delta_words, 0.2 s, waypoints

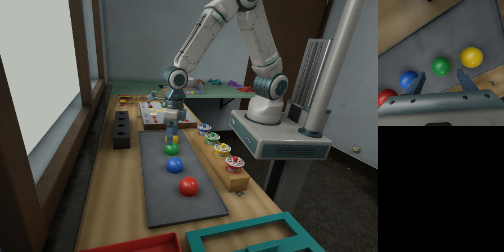R -36 337 686, 0 100 1, 16 -1 99, 75. Camera 408, 3 39 92, 100 -8 0

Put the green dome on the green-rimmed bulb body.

R down 12 away 1
